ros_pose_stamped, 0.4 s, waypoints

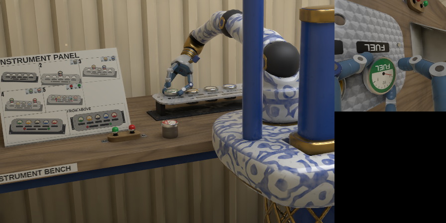R 591 145 94, -45 63 -64, 52 76 38, 50, tips 0 -37 147, 18 11 142, -35 21 147. Base. Camera -1226 776 554, 91 -31 -28, -33 -94 -4
pose: {position: {x: 0.5909, y: 0.1450, z: 0.0935}, orientation: {x: -0.192, y: -0.884, z: -0.286, w: 0.316}}
gripper: {position: 0.0499}
thumb: {thumb_x: 0.0000, thumb_y: -0.0369, thumb_z: 0.1466}
index: {index_x: 0.0185, index_y: 0.0106, index_z: 0.1424}
middle: {middle_x: -0.0346, middle_y: 0.0213, middle_z: 0.1465}
base: {forward: 0.0000, left: 0.0000, turn_left: 0.000}

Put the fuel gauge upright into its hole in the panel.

pose: {position: {x: 0.5910, y: 0.1451, z: 0.0913}, orientation: {x: -0.191, y: -0.885, z: -0.286, w: 0.315}}
gripper: {position: 0.0521}
thumb: {thumb_x: 0.0000, thumb_y: -0.0387, thumb_z: 0.1463}
index: {index_x: 0.0200, index_y: 0.0116, index_z: 0.1424}
middle: {middle_x: -0.0362, middle_y: 0.0217, middle_z: 0.1466}
